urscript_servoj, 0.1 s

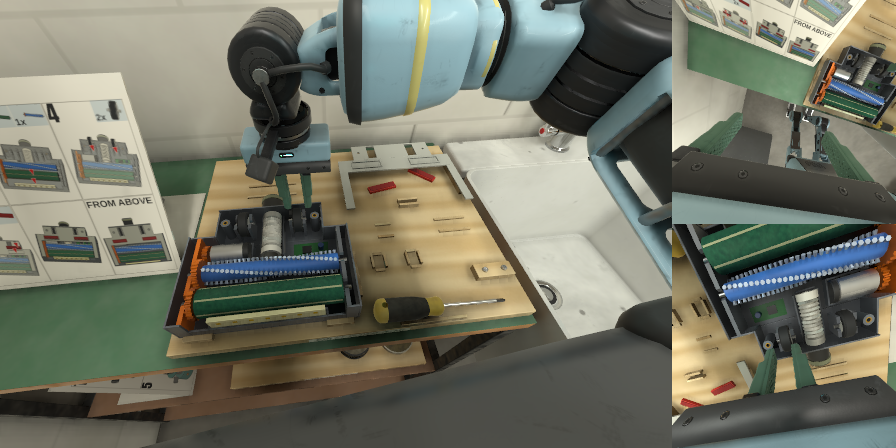R joints 133 14 -98 89 -77 87 -98, 502 -15 98, 0 -1 -100, 14 99 -1, 22. L joints 162 58 -89 115 128 -113 65, 357 279 311, 0 0 -100, 0 -100 0, 110. Torso joints 376. Base. Head -12 52. Camera 198 -15 411, 60 -13 -79, -21 -98 0
servoj([2.3185, 0.2380, -1.7028, 1.5614, -1.3407, 1.5099, -1.7029]) # right
rq_move(205) # right
servoj([2.8207, 1.0118, -1.5500, 2.0004, 2.2357, -1.9655, 1.1309]) # left
rq_move(0) # left
set_torso([0.376])
set_base([0.000, 0.000, 0.0000])
set_head([-0.2100, 0.9066])

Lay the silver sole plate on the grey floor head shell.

servoj([2.3251, 0.2816, -1.7046, 1.5432, -1.3354, 1.5250, -1.6209]) # right
